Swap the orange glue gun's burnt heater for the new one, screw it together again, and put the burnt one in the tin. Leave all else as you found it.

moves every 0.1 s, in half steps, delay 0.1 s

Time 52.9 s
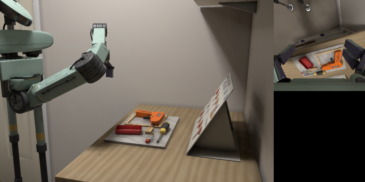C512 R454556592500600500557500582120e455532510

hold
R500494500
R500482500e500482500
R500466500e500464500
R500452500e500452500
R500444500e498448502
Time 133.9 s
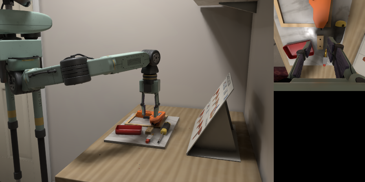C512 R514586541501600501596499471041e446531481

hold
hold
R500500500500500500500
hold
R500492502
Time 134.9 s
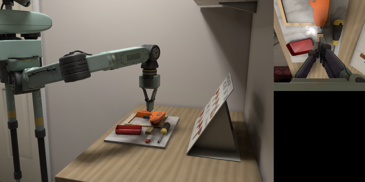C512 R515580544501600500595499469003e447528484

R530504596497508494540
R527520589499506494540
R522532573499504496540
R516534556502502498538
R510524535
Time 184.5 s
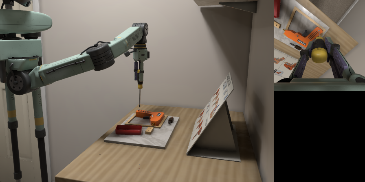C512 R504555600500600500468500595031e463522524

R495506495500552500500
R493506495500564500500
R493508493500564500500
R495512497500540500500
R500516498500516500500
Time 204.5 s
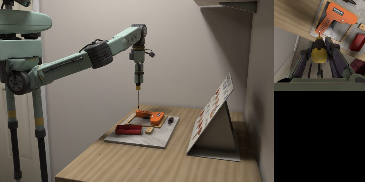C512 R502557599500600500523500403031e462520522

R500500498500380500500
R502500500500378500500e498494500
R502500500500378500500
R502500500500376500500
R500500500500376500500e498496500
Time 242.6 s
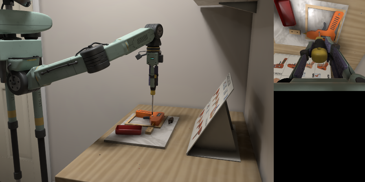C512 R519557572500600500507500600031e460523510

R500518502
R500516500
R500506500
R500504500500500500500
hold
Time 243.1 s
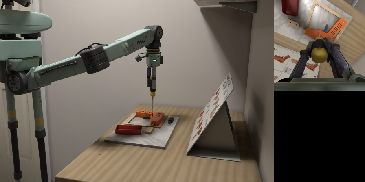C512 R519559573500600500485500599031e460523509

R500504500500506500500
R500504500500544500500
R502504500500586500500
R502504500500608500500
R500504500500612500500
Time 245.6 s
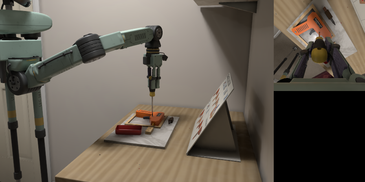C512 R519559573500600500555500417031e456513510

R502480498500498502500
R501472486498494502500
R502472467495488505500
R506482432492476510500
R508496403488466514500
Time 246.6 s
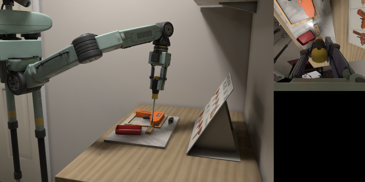C512 R522555539488598482584500445031e454513505

R510510390479462510500
R508530409481468508500
R505550438487478505500
R504558467492488501500
R502550489
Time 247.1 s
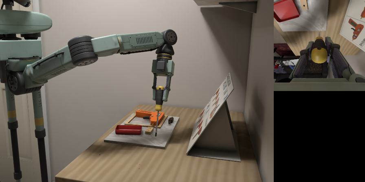C512 R523561517488593465595501468031e451515498

R500534500
R500522502
R502512510504500499500
R505510517506500499500
R508514531508500497500
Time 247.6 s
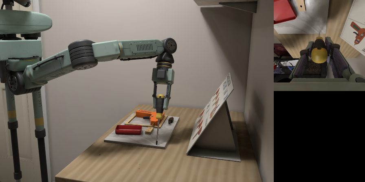C512 R524570516489593465595500470031e451518495

R512524543513500495500
R515534550517500495500
R518542554519500494500
R518554556521500494500
R516560552521500494500
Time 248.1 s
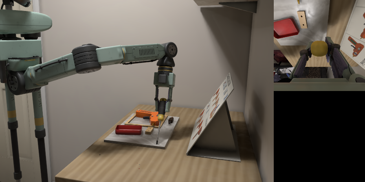C512 R528577528492596475595500470031e454523498

R513568546523500494500
R512570543523500494500
R510568533521500492500
R508564523519500492500
R505554513517500495500
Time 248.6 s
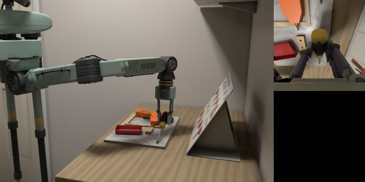C512 R531592538496599490595500470031e456533496

R504546509513500495500
R503532506509500496500
R502520502
R500510500506498499500
hold
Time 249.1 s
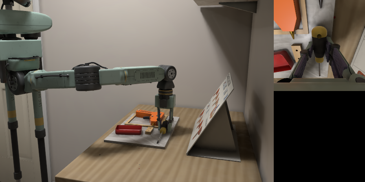C512 R531602540499600498595500470031e455539493

hold
hold
R502502500502500500516
hold
hold
hold
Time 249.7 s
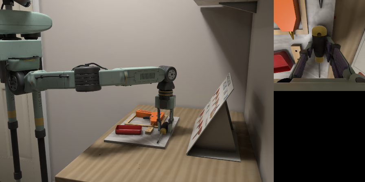C512 R531603540499600499595500470036e455540492

hold
hold
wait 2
R500474500
R501448506500500500492
R510440531
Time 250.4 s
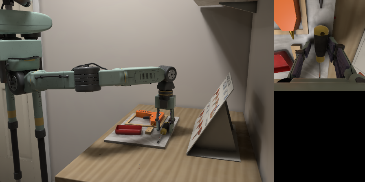C512 R531602540499600500595501470047e455539492

R519456560
R529476588500498500500
R533492602
R536504607
R535510601
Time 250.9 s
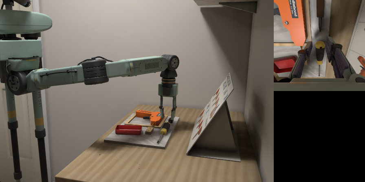C512 R537592556499600500596501471039e462535507

R527514580
R518514556
R509510529
R504504509
hold
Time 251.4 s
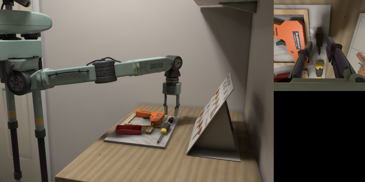C512 R543594574499600500596501471039e467538526

hold
R500518500500500500494
R500534502
R500536500
R500522500
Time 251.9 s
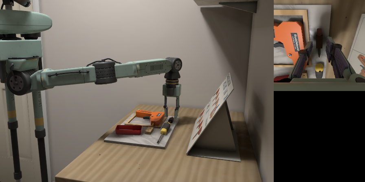C512 R543598574500600500596500471035e467539526

R500510500
hold
hold
R500500500500500500468
hold
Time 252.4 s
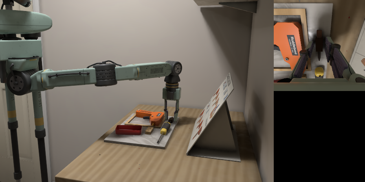C512 R543601574500600500596500471033e467541525

hold
hold
hold
hold
hold
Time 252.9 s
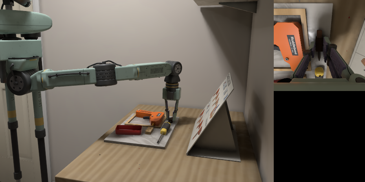C512 R543601574500600500596500471020e467541525

hold
hold
hold
R500472500
R495446497500496500500
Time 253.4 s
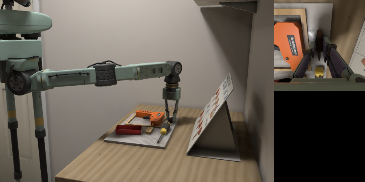C512 R543601574500600500596500471019e467541525

R479440484500472498500
R455456468500446500500
R436476453500420502500
R423490445500404502500
R416500440500394502500
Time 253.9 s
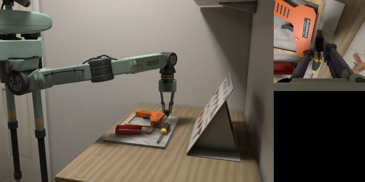C512 R535590569501600500600499504019e464534513

R416500440500394502500
R414502441501392504500
R413500439499392504500
R416502440498394502500
R413504439498398502500
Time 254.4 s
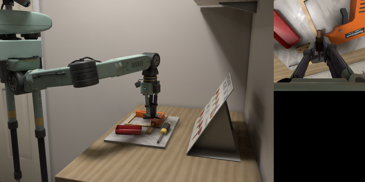C512 R516590555501600500563499577019e451535488

R411506437500432502500
R411510437500468502500
R423510447e438516442
R444508462
R470506479
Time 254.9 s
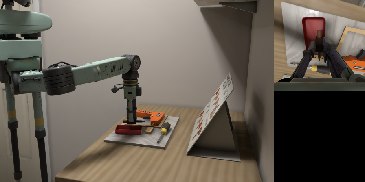C512 R492591538502600500508500600019e434537469

hold
hold
hold
R498520502
R496540503
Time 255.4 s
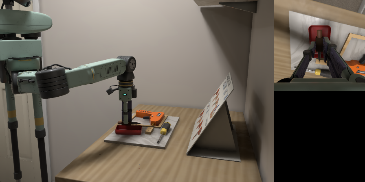C512 R488592536500600500508500600019e431538466

R498546502
R500532500
R500516500
hold
hold
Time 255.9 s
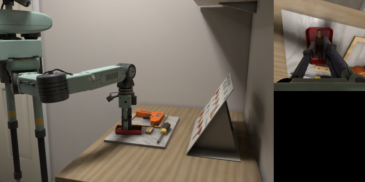C512 R488600536500600500508500600019e431542466

hold
R500500500500500502510
R500500500500500502507
hold
hold
hold
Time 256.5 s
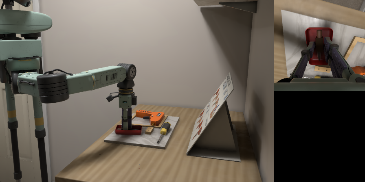C512 R488600536499600500509500600026e431542466

hold
R500474500
R498446500500500500540
R486418501500500498540
R470404502500500500540
R455398500500500500538
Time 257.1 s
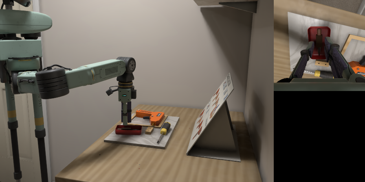C512 R487591536500600500509500600032e431538466

R451406501
R455424500
R465444500
R482472499
hold
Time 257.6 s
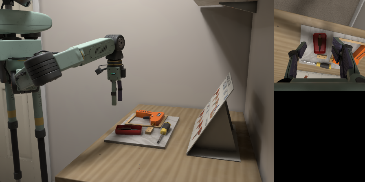C512 R476569536501600500508500600070e424527464

hold
hold
hold
hold
hold
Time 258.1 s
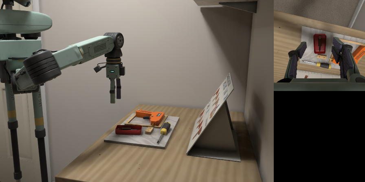C512 R475567536500600500509500600070e424526464

hold
hold
hold
hold
hold
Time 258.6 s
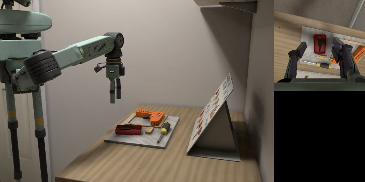C512 R475567536500600500509500600070e424526464

done
